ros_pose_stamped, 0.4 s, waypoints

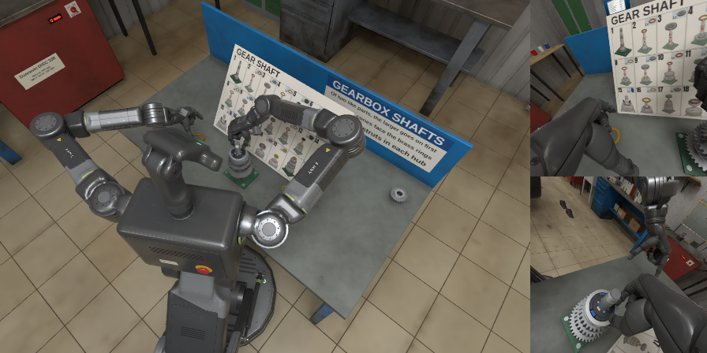R 412 -38 955, -14 0 -99, 1 100 0, 7, tips 15 31 124, 15 63 126, 7 43 74, -10 40 66, -21 39 60. L 461 144 955, 0 -35 -94, -100 0 0, 71, tips 15 12 123, 15 -106 124, 7 -44 74, -10 -40 66, -22 -39 60. Base. Camera -265 -270 1924, 50 10 -86, 18 -98 -1
right_pose: {position: {x: 0.4120, y: -0.0380, z: 0.9550}, orientation: {x: -0.004, y: -0.998, z: -0.001, w: 0.070}}
right_gripper: {position: 0.0071}
right_thumb: {thumb_x: 0.0151, thumb_y: 0.0310, thumb_z: 0.1243}
right_index: {index_x: 0.0154, index_y: 0.0628, index_z: 0.1259}
right_middle: {middle_x: 0.0066, middle_y: 0.0434, middle_z: 0.0742}
right_ring: {ring_x: -0.0099, ring_y: 0.0399, ring_z: 0.0659}
right_little: {little_x: -0.0212, little_y: 0.0387, little_z: 0.0597}
left_pose: {position: {x: 0.4610, y: 0.1441, z: 0.9551}, orientation: {x: 0.698, y: -0.694, z: 0.124, w: 0.126}}
left_gripper: {position: 0.0711}
left_thumb: {thumb_x: 0.0152, thumb_y: 0.0115, thumb_z: 0.1230}
left_index: {index_x: 0.0150, index_y: -0.1056, index_z: 0.1237}
left_middle: {middle_x: 0.0067, middle_y: -0.0436, middle_z: 0.0739}
left_ring: {ring_x: -0.0101, ring_y: -0.0398, ring_z: 0.0660}
left_little: {little_x: -0.0215, little_y: -0.0389, little_z: 0.0595}
base: {forward: 0.0000, left: 0.0000, turn_left: 0.000}

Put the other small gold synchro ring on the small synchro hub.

right_pose: {position: {x: 0.4132, y: -0.0384, z: 0.9630}, orientation: {x: -0.009, y: -0.997, z: -0.001, w: 0.070}}
right_gripper: {position: 0.0069}
right_thumb: {thumb_x: 0.0150, thumb_y: 0.0312, thumb_z: 0.1243}
right_index: {index_x: 0.0153, index_y: 0.0627, index_z: 0.1259}
right_middle: {middle_x: 0.0058, middle_y: 0.0437, middle_z: 0.0736}
right_ring: {ring_x: -0.0100, ring_y: 0.0399, ring_z: 0.0654}
right_little: {little_x: -0.0208, little_y: 0.0386, little_z: 0.0598}
left_pose: {position: {x: 0.4645, y: 0.1471, z: 0.9499}, orientation: {x: 0.692, y: -0.700, z: 0.122, w: 0.128}}
left_gripper: {position: 0.0662}
left_thumb: {thumb_x: 0.0151, thumb_y: 0.0045, thumb_z: 0.1249}
left_index: {index_x: 0.0150, index_y: -0.1036, index_z: 0.1247}
left_middle: {middle_x: 0.0066, middle_y: -0.0435, middle_z: 0.0740}
left_ring: {ring_x: -0.0102, ring_y: -0.0398, ring_z: 0.0661}
left_little: {little_x: -0.0211, little_y: -0.0390, little_z: 0.0593}
